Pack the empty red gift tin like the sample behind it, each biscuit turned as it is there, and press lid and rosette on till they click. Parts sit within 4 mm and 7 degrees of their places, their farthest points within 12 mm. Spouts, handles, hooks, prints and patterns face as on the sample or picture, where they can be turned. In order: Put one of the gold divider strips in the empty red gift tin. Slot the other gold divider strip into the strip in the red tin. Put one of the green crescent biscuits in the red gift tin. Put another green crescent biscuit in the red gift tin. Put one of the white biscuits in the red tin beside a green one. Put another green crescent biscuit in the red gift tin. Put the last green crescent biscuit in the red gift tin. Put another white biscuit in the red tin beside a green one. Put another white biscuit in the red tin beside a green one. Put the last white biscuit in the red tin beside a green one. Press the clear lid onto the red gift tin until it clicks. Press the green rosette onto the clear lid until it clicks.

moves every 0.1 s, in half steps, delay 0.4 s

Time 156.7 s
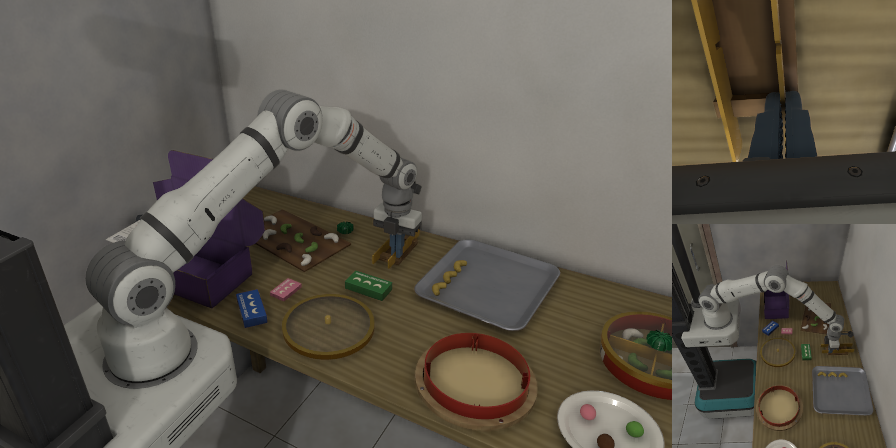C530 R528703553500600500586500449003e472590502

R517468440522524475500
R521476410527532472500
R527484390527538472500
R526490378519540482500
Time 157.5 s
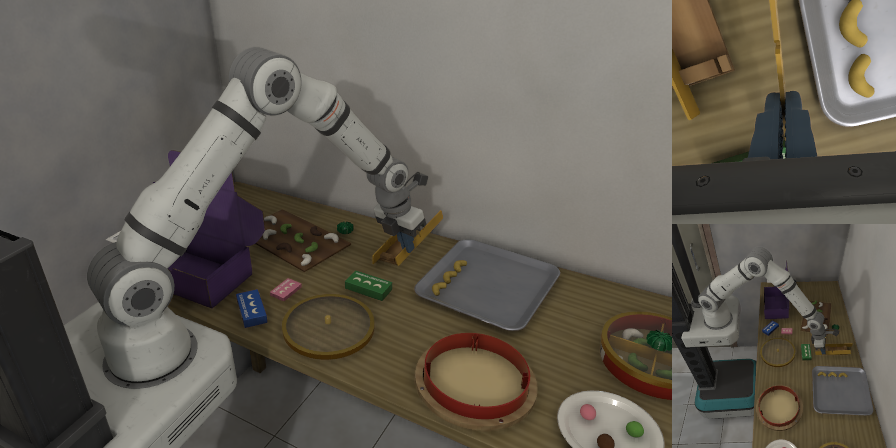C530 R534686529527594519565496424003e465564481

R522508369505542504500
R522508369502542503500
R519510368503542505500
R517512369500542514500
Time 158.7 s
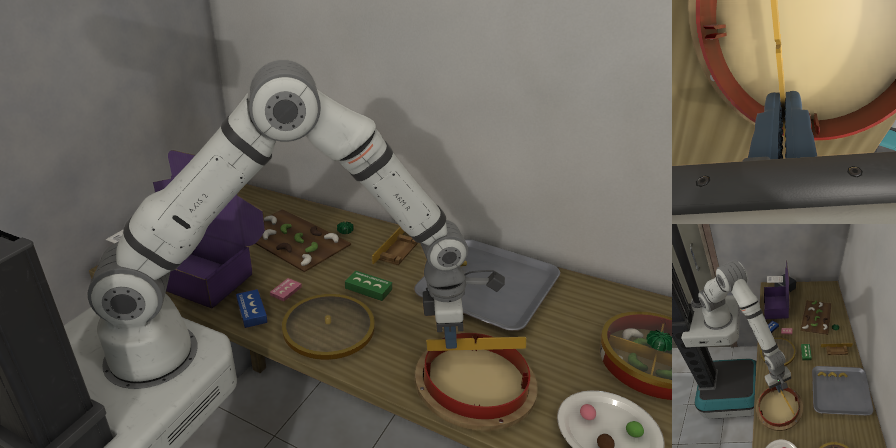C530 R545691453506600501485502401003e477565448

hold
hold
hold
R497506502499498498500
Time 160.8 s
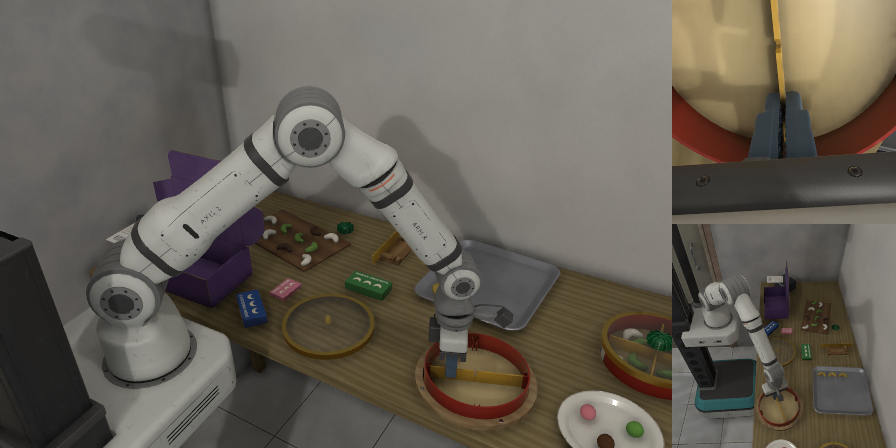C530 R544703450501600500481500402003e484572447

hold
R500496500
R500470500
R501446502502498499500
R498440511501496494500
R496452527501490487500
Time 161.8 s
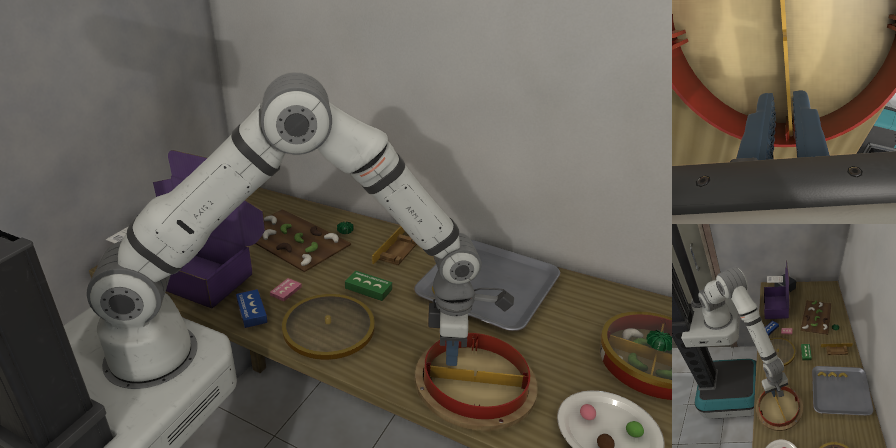C530 R544694452503600500483501401014e480567447

R475492631501460477500
R471498631499460488500
R471502631498460497500
R471504631497460499500
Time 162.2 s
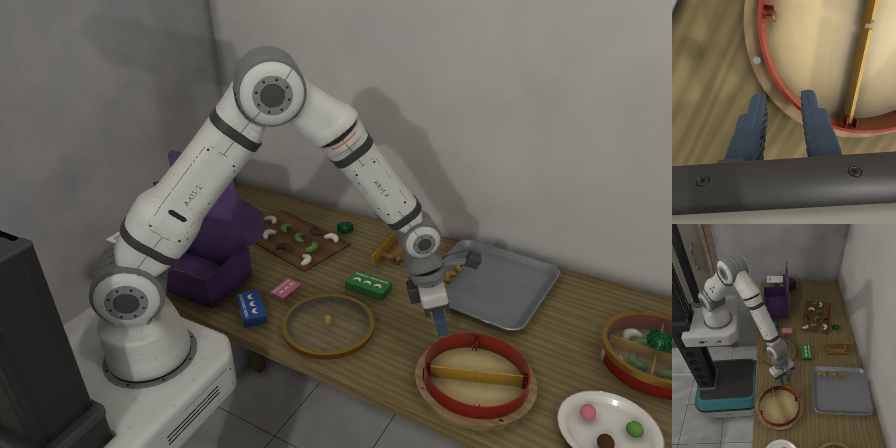C530 R541688474529595507508504400026e469558457

R469504632496460498500
R469506632498460497500
R469508632498460497500
R470510630494460499500
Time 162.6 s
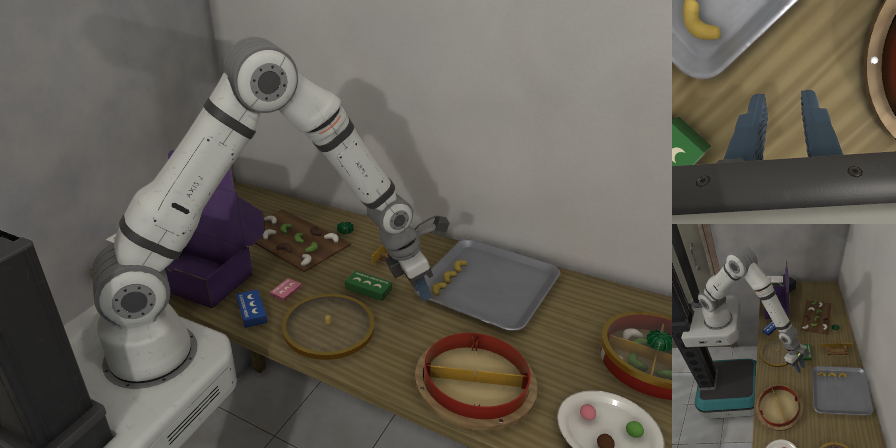C530 R535688501531594514537502407026e465559469

R466512627490460507500
R464512624484460516500
R464514614477462523500
R467514600472466526500
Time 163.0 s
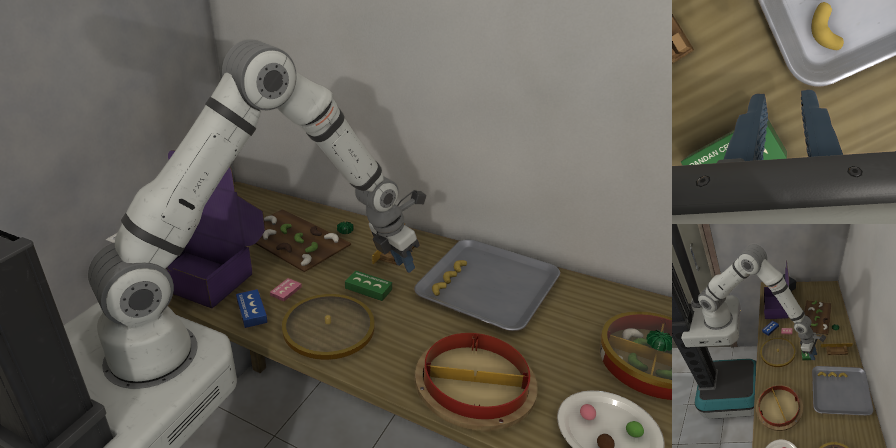C530 R529690525529594519559498419026e463562479

R474512576475474524500
R482508551482482520500
R490504524
R497502507497498502500
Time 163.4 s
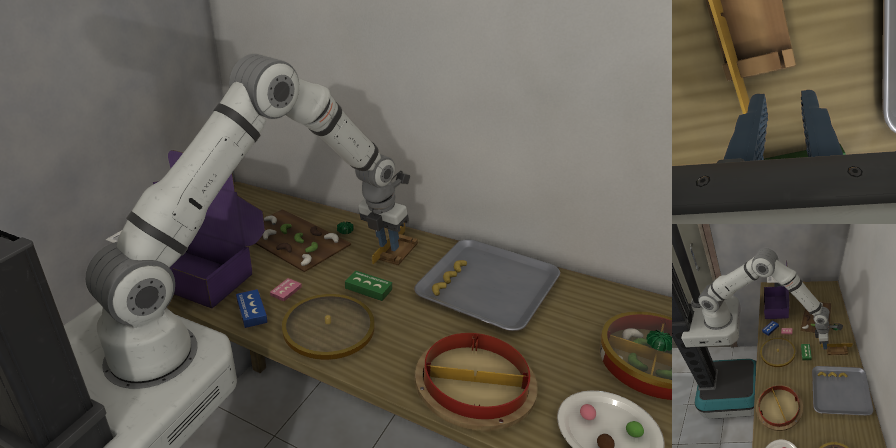C530 R521693552510599509581497441026e464575497

R499500498500500500500
hold
hold
R503518501
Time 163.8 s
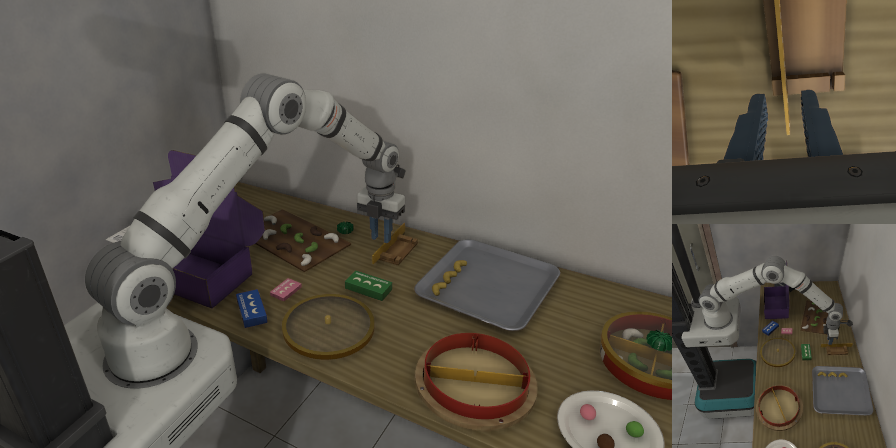C530 R519694559501600501585499448026e465582503

R503536501
R500544500
R500536500
R500522500
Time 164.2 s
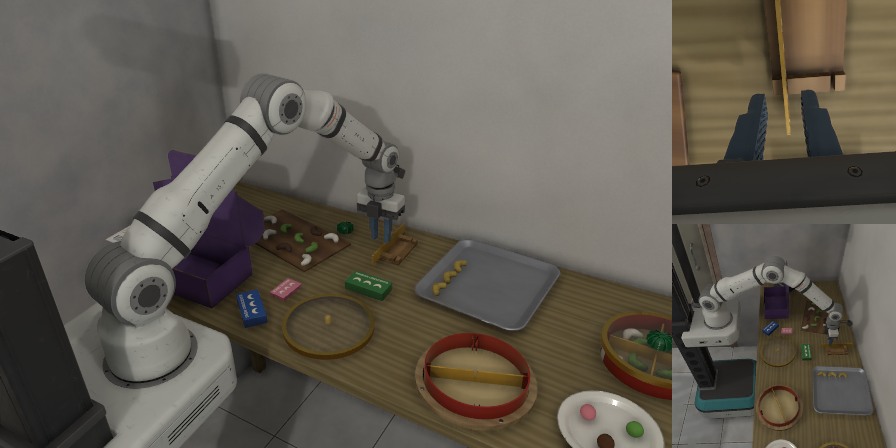C530 R519695559501600501585500448026e465583504

hold
hold
R499498498500500500474
hold
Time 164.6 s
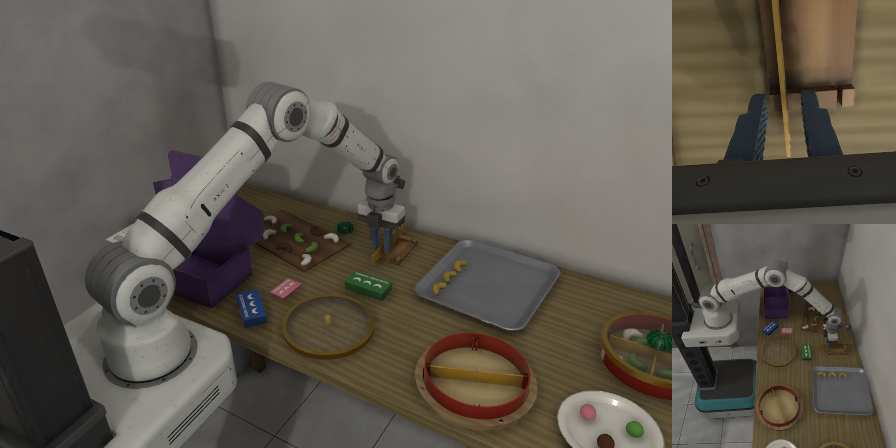C530 R519703559501600501585500448026e467587506

hold
hold
hold
hold
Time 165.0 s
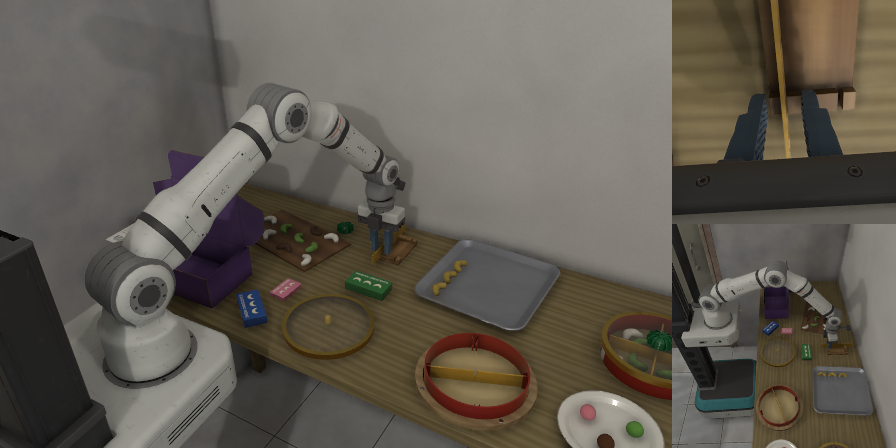C530 R519703559501600501585500448021e467587506

hold
hold
R500472500
R500446500
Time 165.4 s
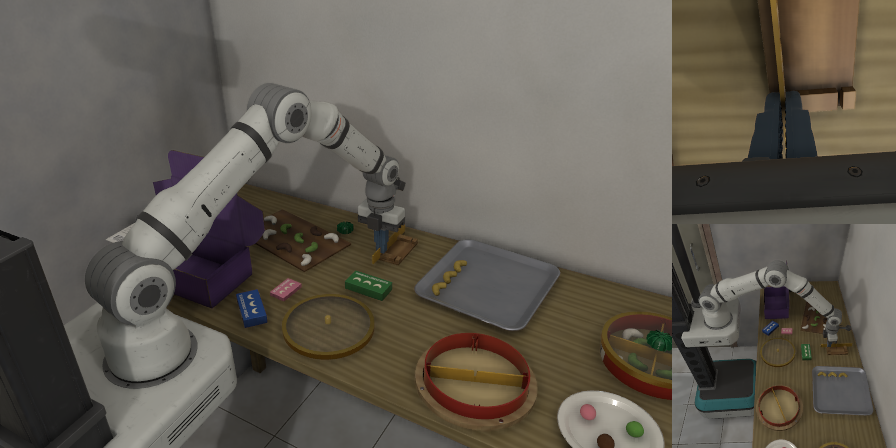C530 R519703559501600501585500448003e467587506

R501436494502500499500
R504448485504500495500
R514458464511496488500
R523466441517494479500
R532474415520494472500
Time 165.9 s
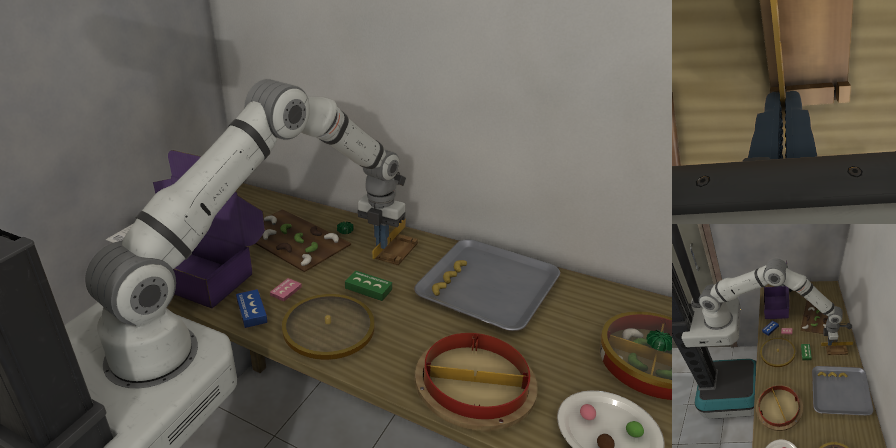C530 R519696559501600501585500448003e465582503

R538482396519492470500
R539490386512492472500
R538494382506492477500
R536498383497492485500
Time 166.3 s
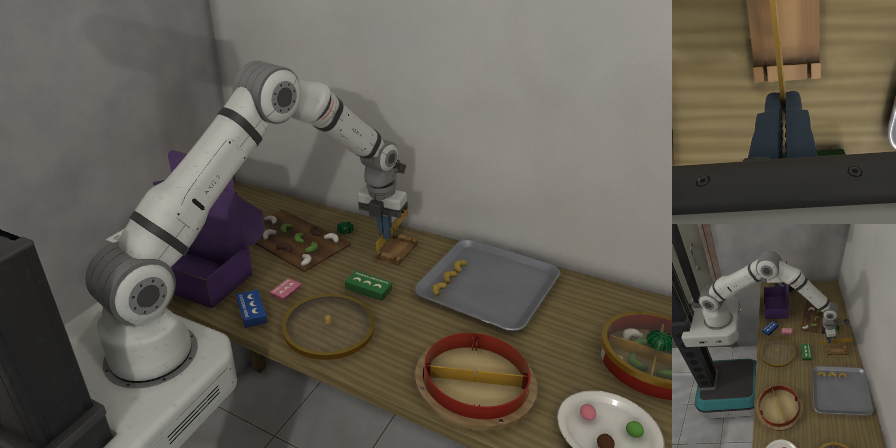C530 R522688552509599508586496450003e463573496

R537500380492492491500
R536502379489492495500
R534502380489492495500
R534504380489494495500
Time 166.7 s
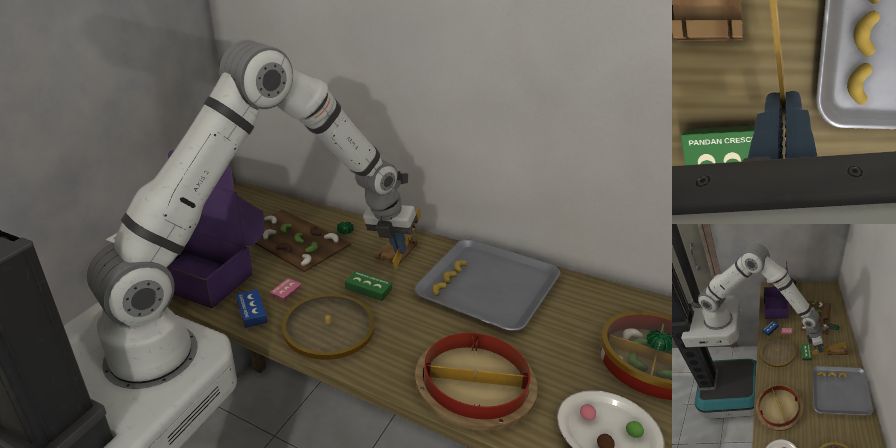C530 R529686530527594519587484454003e462562482

R533506378487494495500
R534506380487492495500
R533506381488492496500
R533508378487494499500
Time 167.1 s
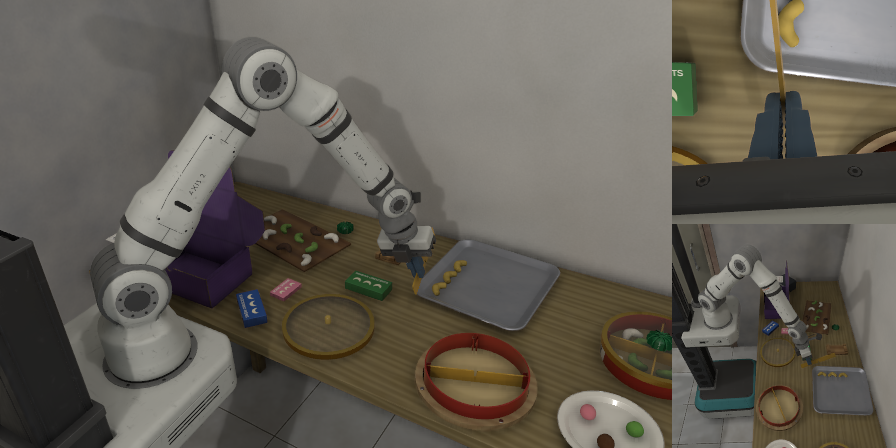C530 R537686502531594515589477461003e466559467

R533508378486494505500
R530510380487492513500
R528512382489492522500
R523514385489492530500
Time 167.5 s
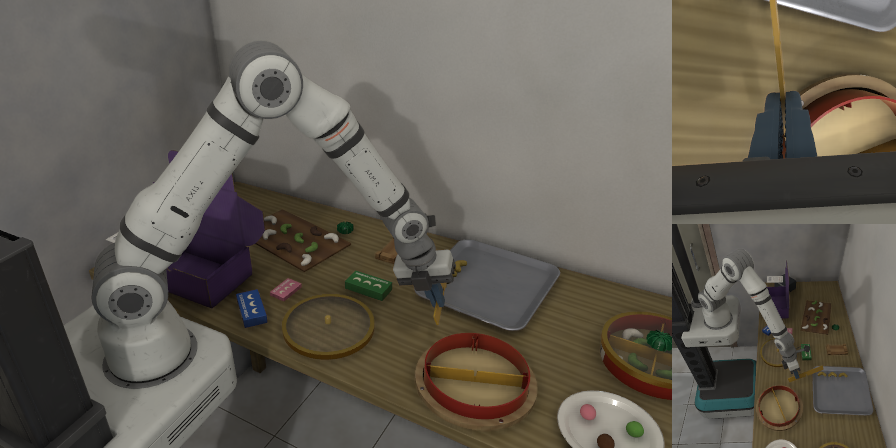C530 R544687477533594509590471469003e470559456

R520512394492492534500
R514510418494492531500
R509510443499494523500
R504506471499498513500
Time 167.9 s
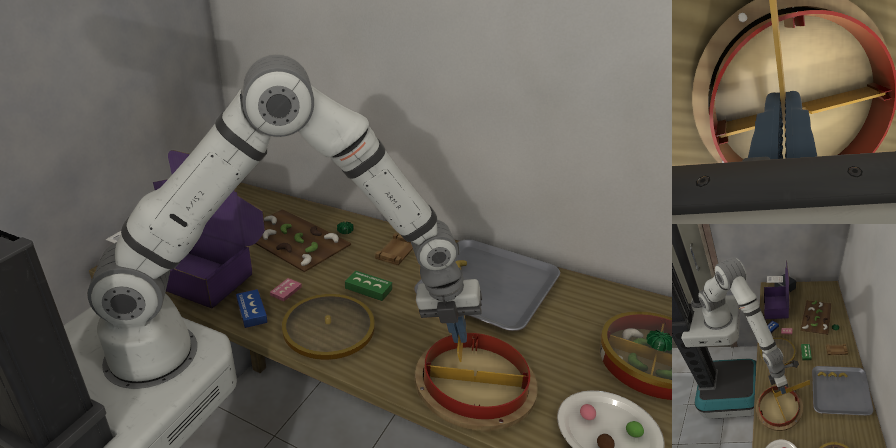C530 R550690452522598503595480476003e477564445

hold
hold
hold
hold
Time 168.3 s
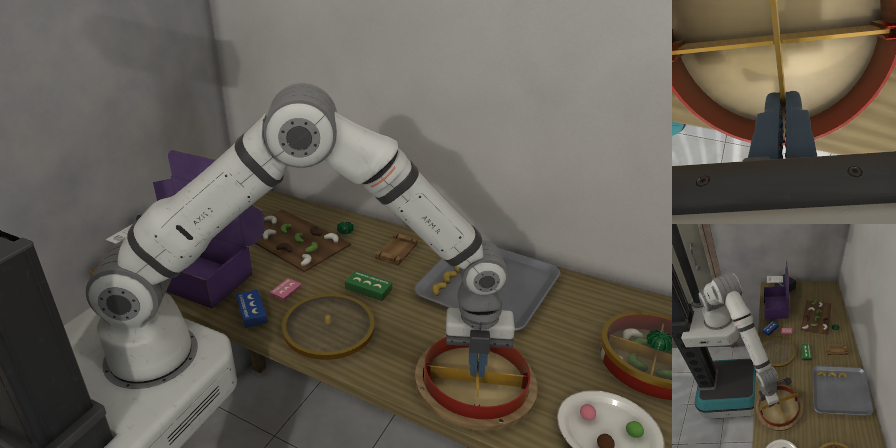C530 R553692437503600500598497481003e482570439

R499508503
R496516505503500501500
R496520505
R498518501
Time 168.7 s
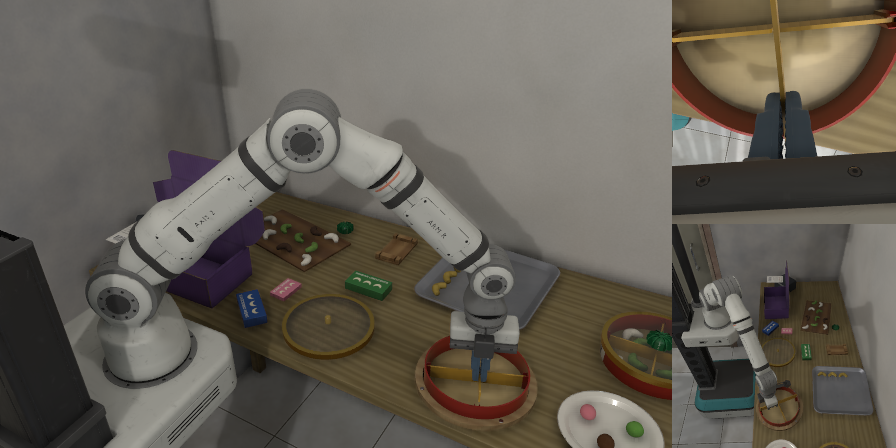C530 R553692436501600500598499481003e483571439

R500520500
R500520500
R502520499
R500520500
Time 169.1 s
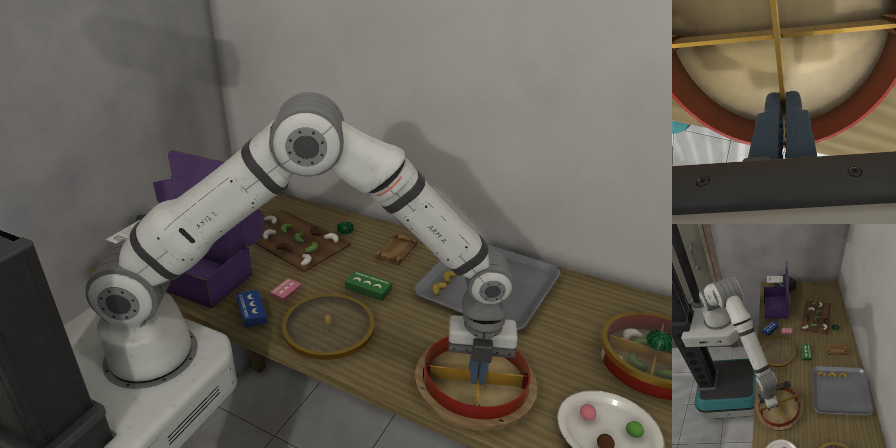C530 R553696437501600501598499481003e485573439

R500522500
R500522500
R500518500
R500514500
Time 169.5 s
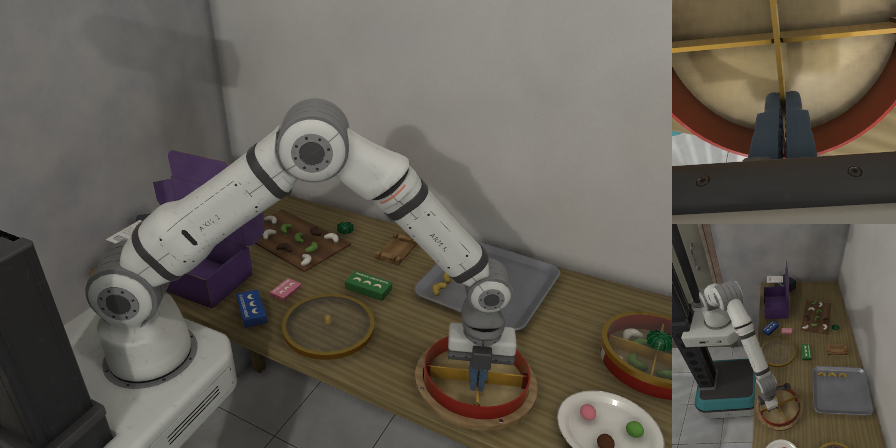C530 R553699437501600501598499481003e486574439

hold
hold
R500504500501498502511
R500502500
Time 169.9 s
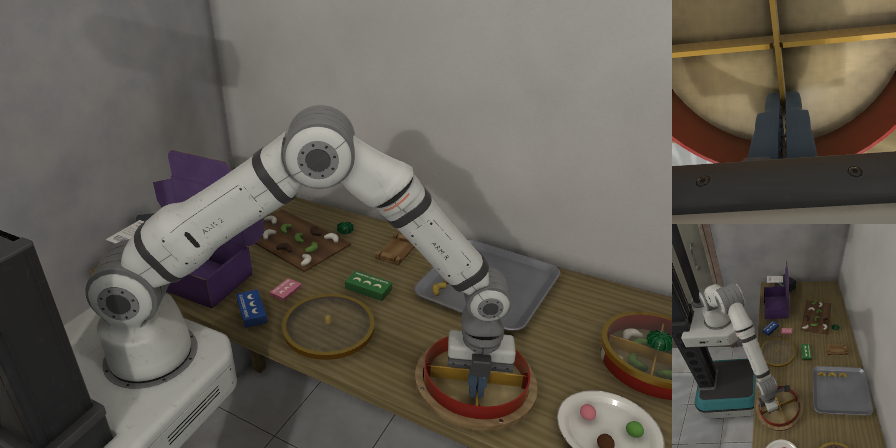C530 R553703437501600501598499481003e488577439

R500500500500500500500
R500496500
R498474501
R498450501
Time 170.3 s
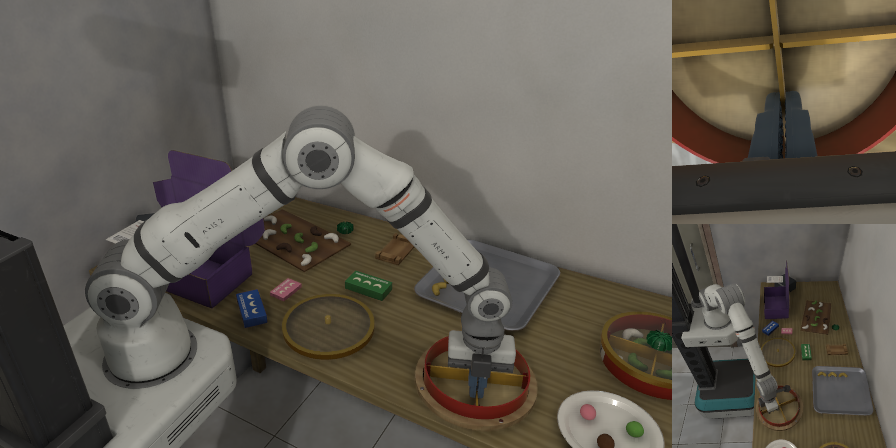C530 R553703437500600501598500481003e488577439

R494444509501500497500
R487456521500500493500
R477468545500500486500
R462474569501502480500
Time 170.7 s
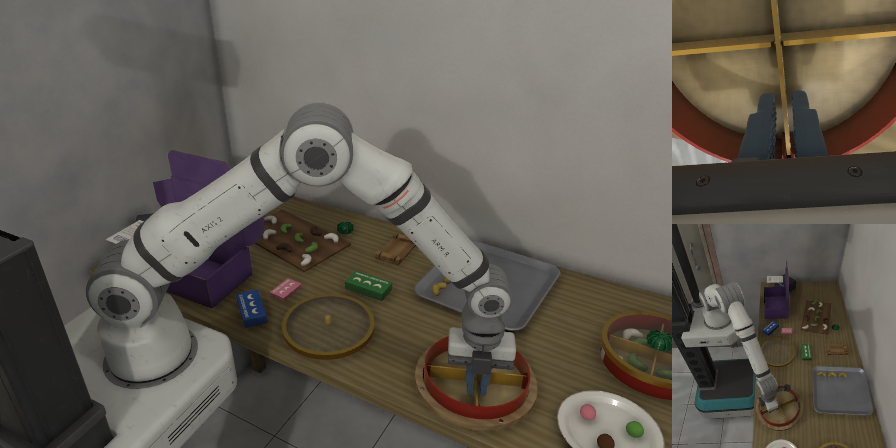C530 R553700437501600501598500481014e487576439

R450480590503502476500
R443486602505502475500
R440492607505502479500
R436496609509502484519
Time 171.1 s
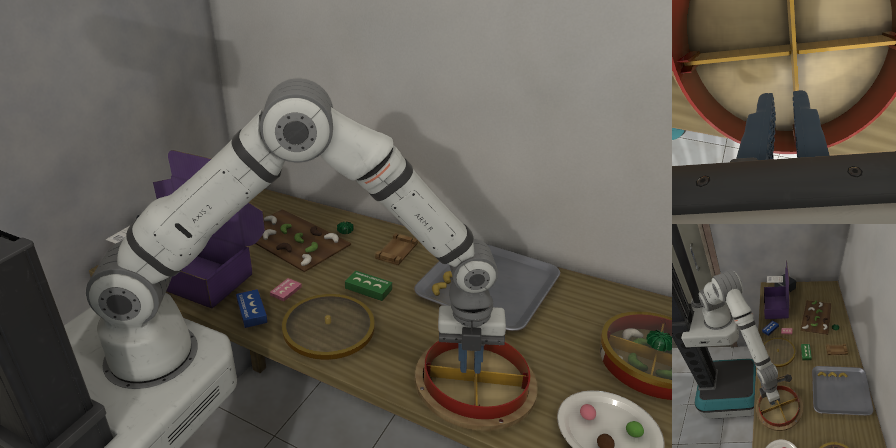C530 R548691445510599501598490481014e478565443

R435498610509502492500
R433498608509500496500
R433500608508500502500
R432502609509500506500
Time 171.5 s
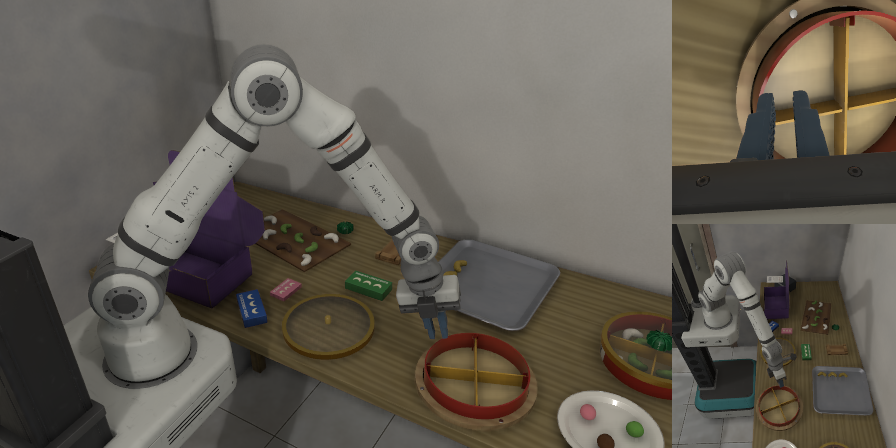C530 R537689464524597504595477479014e469558451

R432502609509500506500
R430502611507500507500
R429504609507502507500
R432504609509502506500
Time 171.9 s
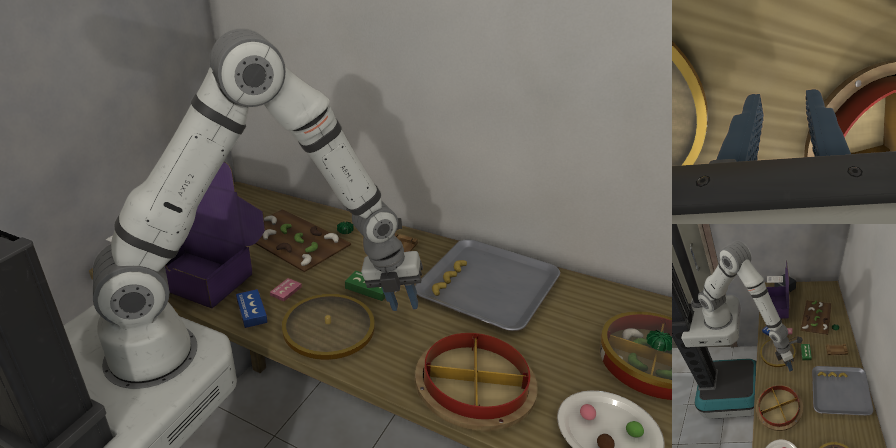C530 R524689487527596509594476477033e462554462

R432504609508500504500
R432504609508500504500
R432506609509500506500
R432506609509500506500
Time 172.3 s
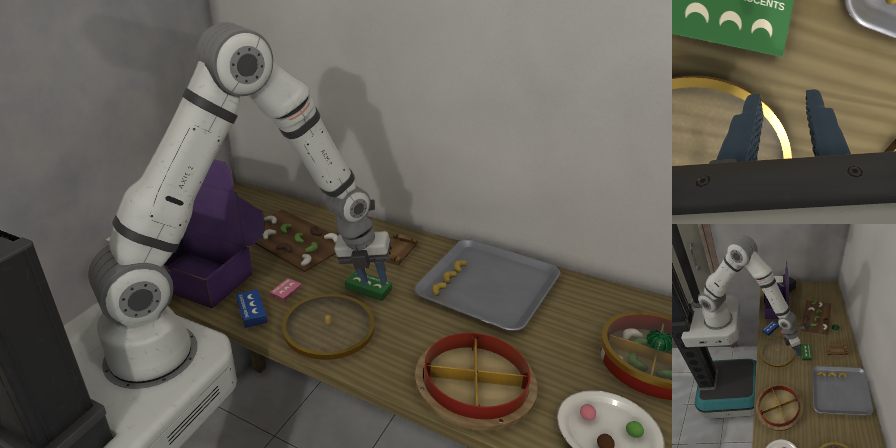C530 R509689509523596514595481475033e456553473

R432506609509500506500
R430506611508500504500
R430506611508500504500
R432508609507502507500
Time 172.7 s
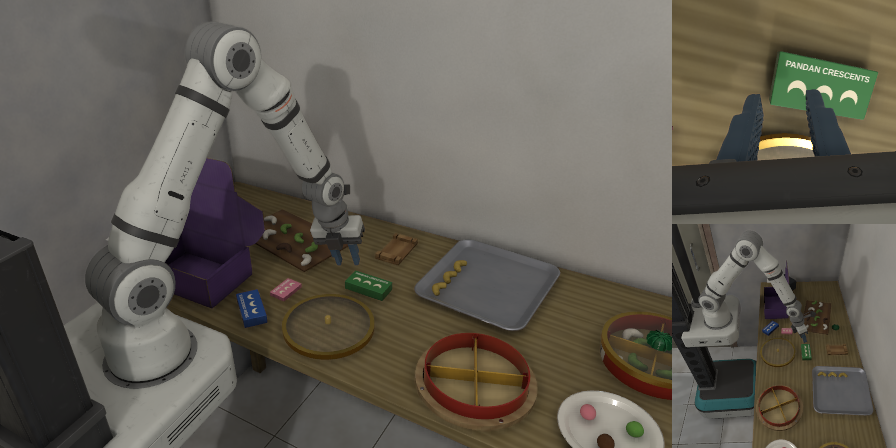C530 R493690535519596520595486473033e448555486

R431508608502502511500
R430508606496500512500
R428508604489500512500
R431510601483502514500
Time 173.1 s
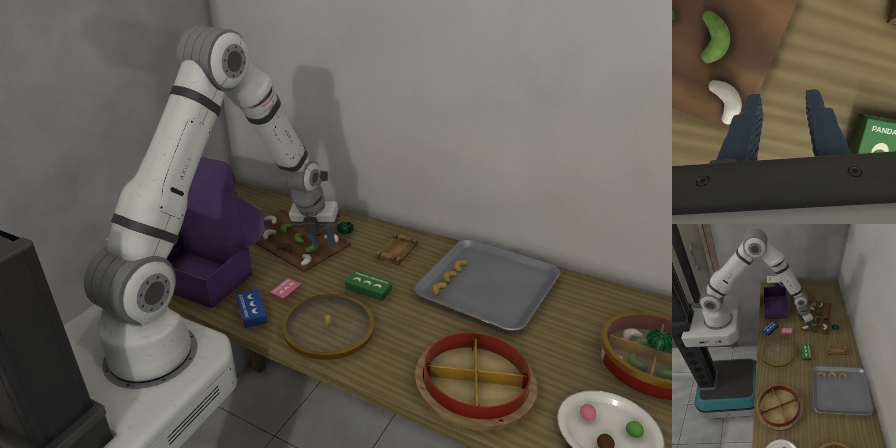C530 R479692558516595525596491472033e441559498

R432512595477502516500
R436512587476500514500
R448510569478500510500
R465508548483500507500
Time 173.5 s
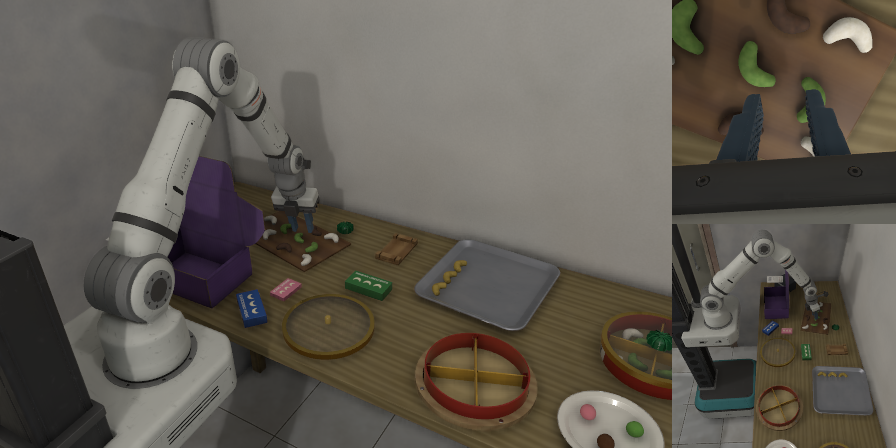C530 R465694579508598517596497471033e435568511

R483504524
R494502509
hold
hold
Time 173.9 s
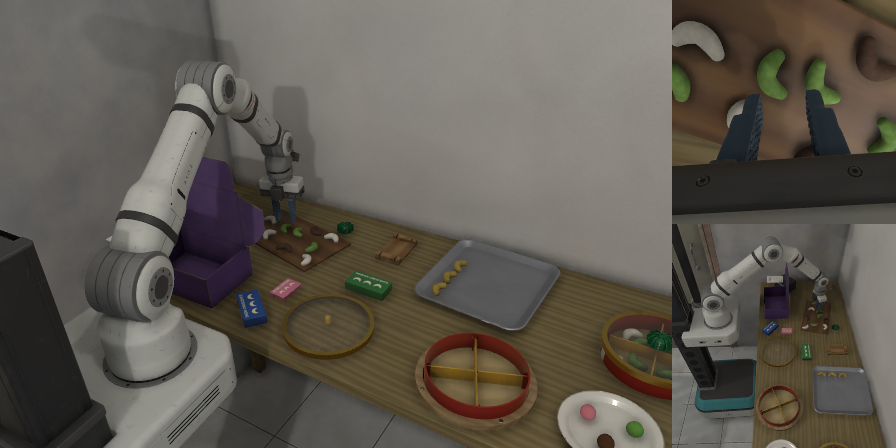C530 R454696593501600502596499471033e432578521

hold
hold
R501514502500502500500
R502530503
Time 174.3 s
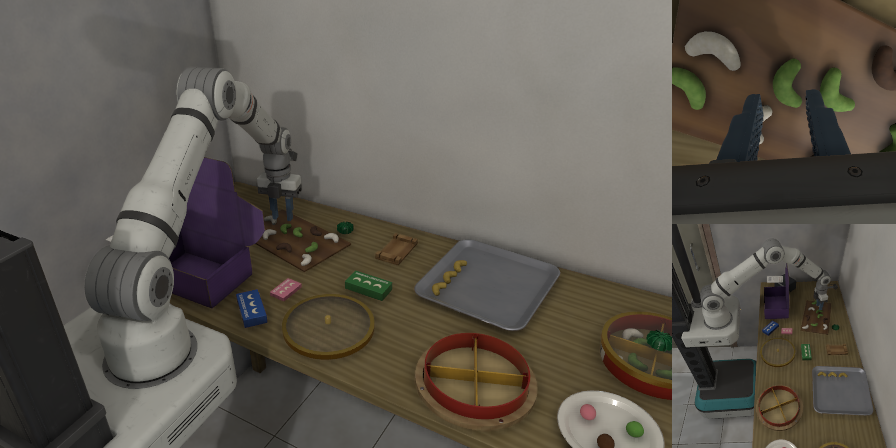C530 R453697595500600500596500471033e431582524

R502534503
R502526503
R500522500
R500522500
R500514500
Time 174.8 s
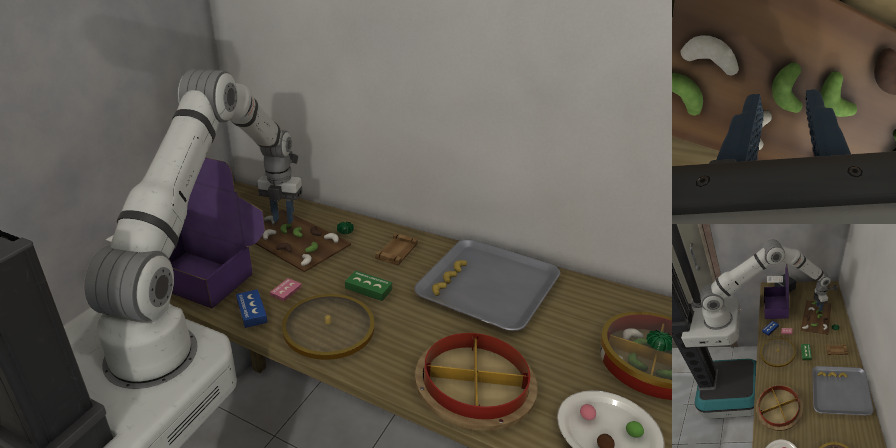C530 R453701596500600500595500470033e431585525

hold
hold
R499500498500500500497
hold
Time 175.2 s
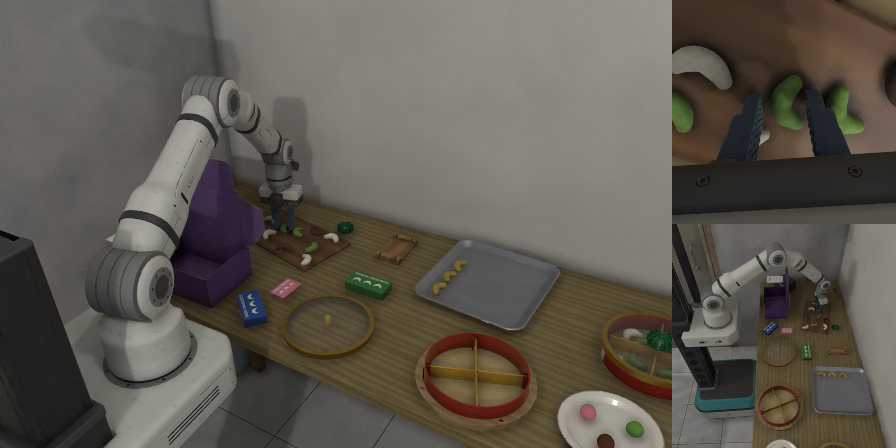C530 R453705596500600500595500470033e432587526

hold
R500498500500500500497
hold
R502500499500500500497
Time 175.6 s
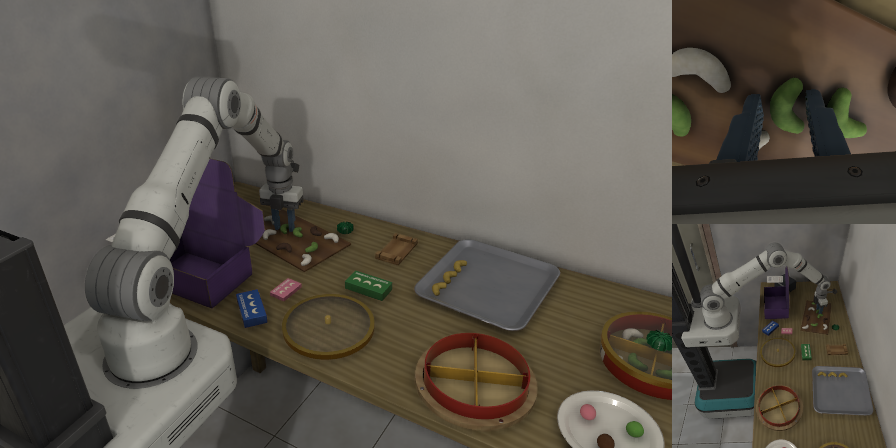C530 R453706596500600500595500470030e432588527

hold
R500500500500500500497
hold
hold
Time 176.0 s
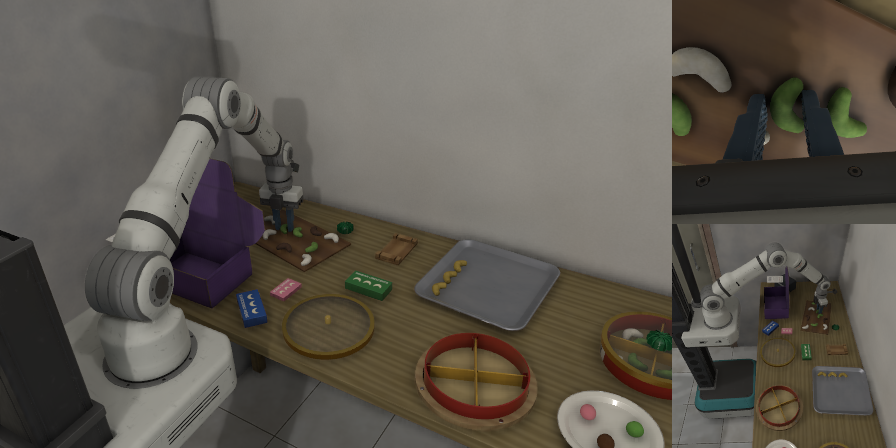C530 R453706596500600500595500470024e432588527

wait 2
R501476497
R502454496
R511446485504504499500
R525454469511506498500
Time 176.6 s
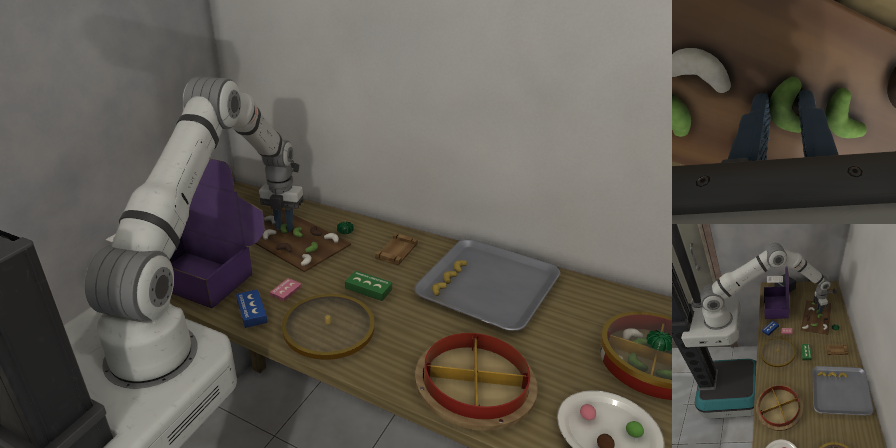C530 R453706596500600500595500470022e432588527

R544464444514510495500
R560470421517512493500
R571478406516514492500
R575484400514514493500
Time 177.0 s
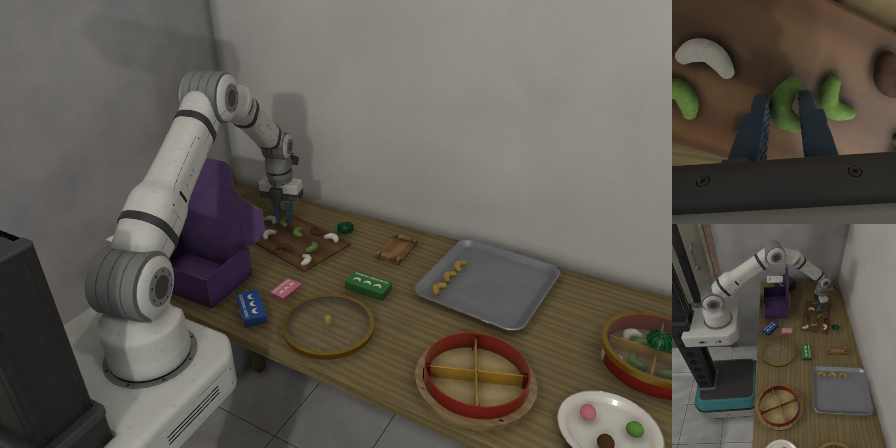C530 R455698594501600502595500469022e432579521

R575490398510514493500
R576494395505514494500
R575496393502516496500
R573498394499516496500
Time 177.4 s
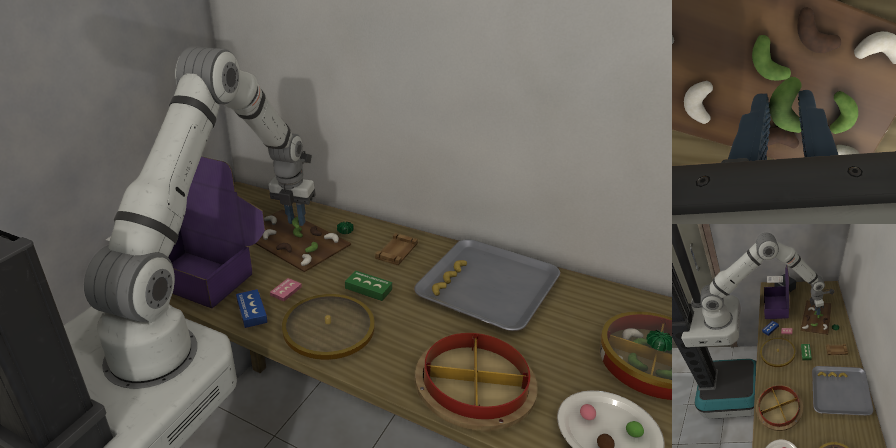C530 R468692577506599514592500461022e438566508

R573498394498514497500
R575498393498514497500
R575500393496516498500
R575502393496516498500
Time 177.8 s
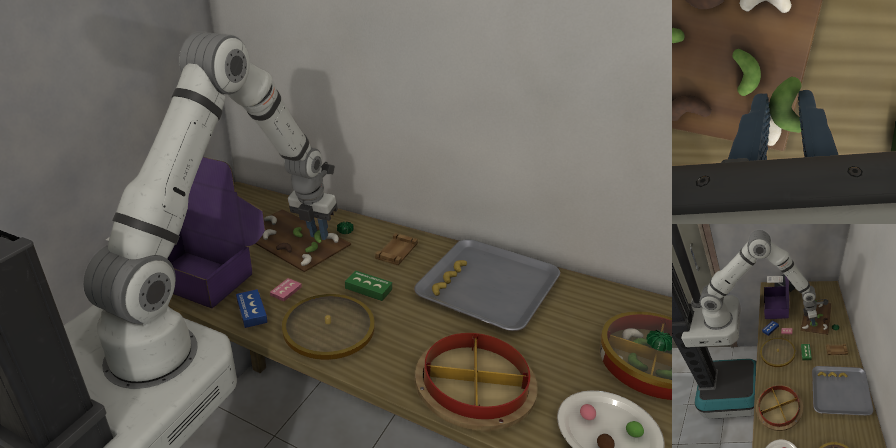C530 R481691558511598517588499452022e443561499

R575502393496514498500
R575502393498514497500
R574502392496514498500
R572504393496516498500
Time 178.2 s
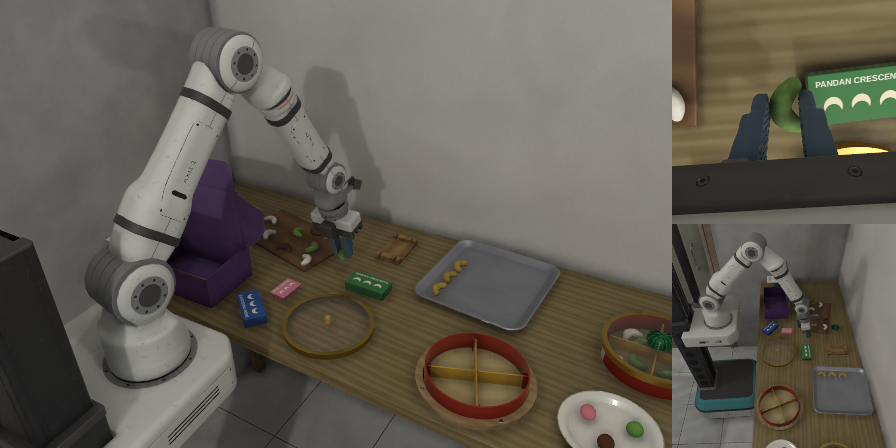C530 R498690533514598514581497442022e452557485

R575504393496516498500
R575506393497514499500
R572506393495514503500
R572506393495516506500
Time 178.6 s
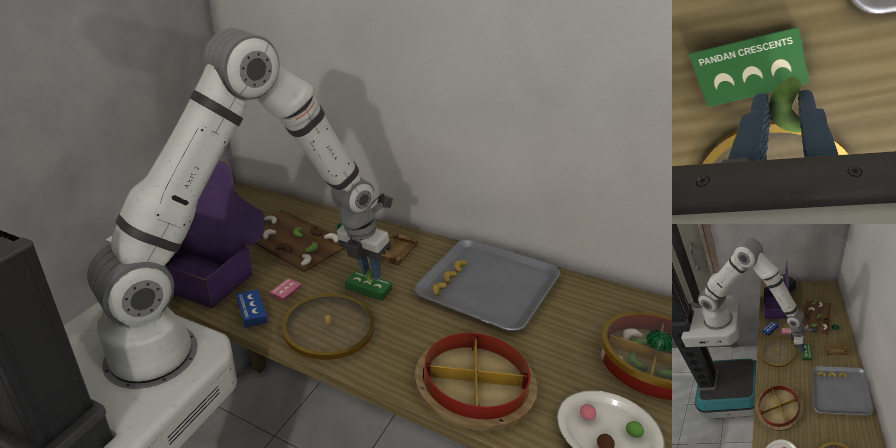C530 R514691511517598511575495434022e460557475

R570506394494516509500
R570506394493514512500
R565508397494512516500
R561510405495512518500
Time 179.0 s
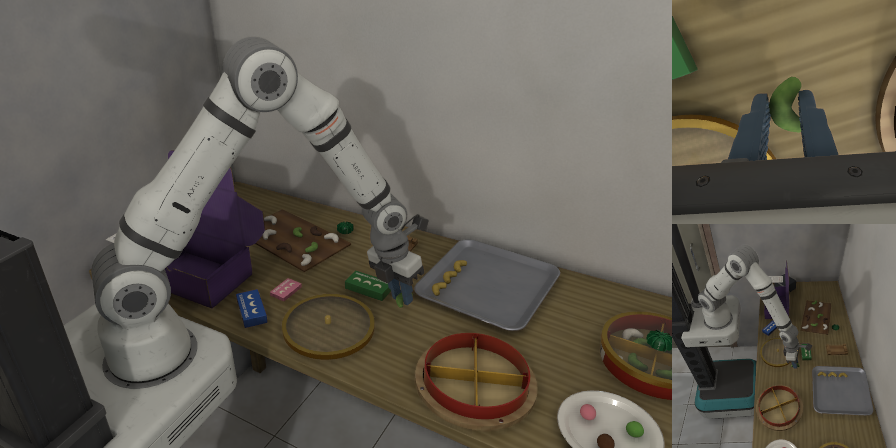C530 R529692489517598507567494426022e469560464

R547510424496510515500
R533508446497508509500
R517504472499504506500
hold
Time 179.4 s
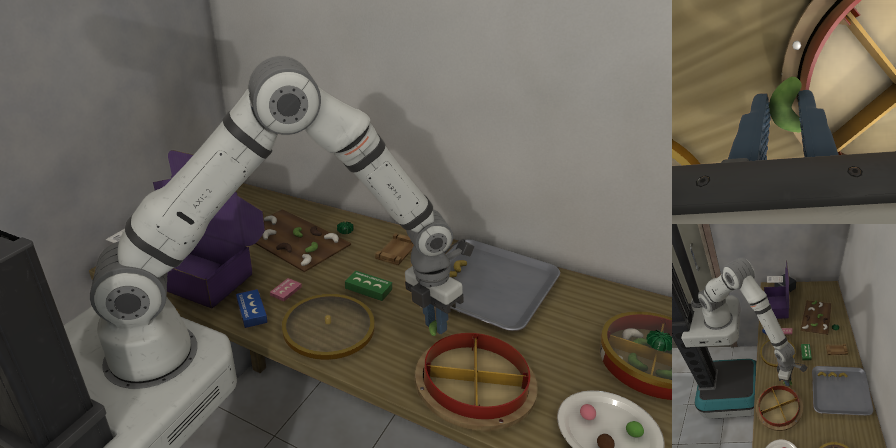C530 R541694470509600503561497421022e476565456

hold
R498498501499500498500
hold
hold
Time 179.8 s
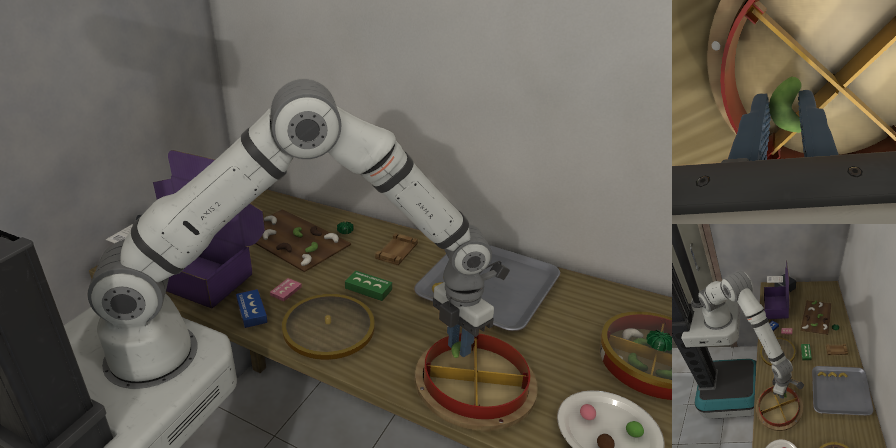C530 R549695457500600501557501418022e483571450

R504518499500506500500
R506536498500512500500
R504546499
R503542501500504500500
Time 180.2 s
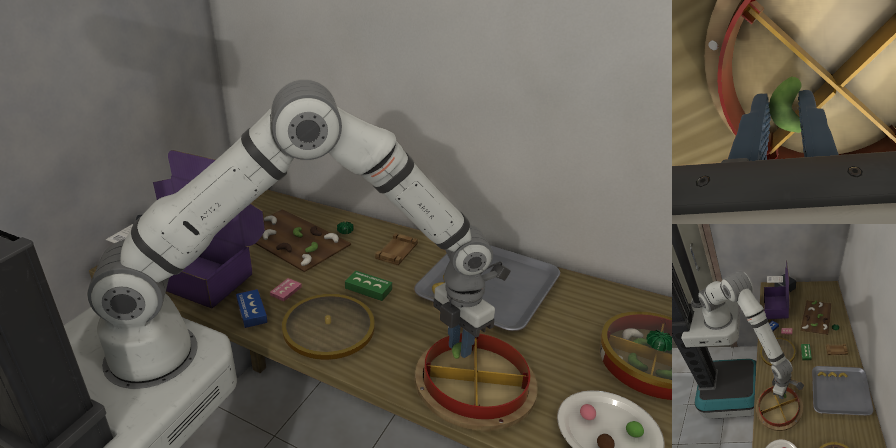C530 R549695457501600500557500418022e483571450

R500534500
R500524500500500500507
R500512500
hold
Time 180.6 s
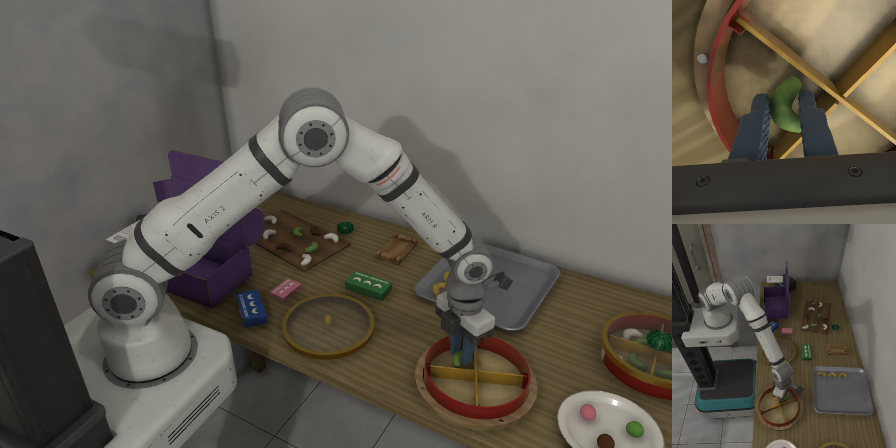C530 R550702457500600500552500415022e487576450

hold
R500496500
R499472498
R498446501
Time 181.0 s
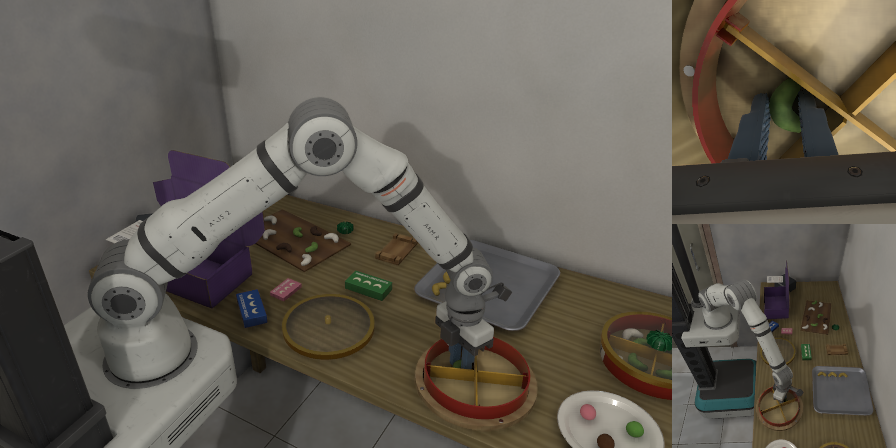C530 R550707457500600500552500414026e488578451

R495438506501500497500
R491446516500498493500
R480460538502494482500
R465470562504492473500
